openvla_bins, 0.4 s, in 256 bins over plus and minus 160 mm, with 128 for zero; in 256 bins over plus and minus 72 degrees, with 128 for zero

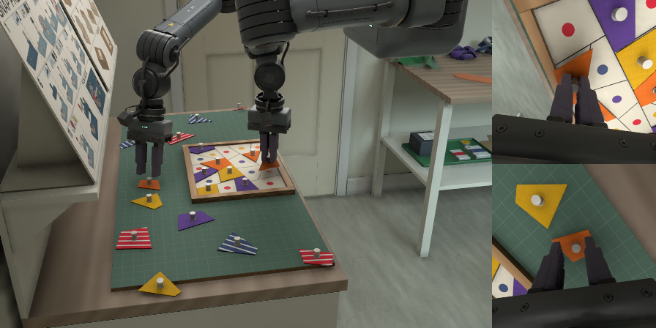R -232 15 1321, -7 97 21, -94 -14 31, 30. L 57 -20 1363, 1 90 44, -95 -12 27, 10. Base. Camera 1499, -1 -90 -44

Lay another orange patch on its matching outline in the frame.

128 129 128 129 128 129 80 128 127 130 128 127 128 1 128 128 128
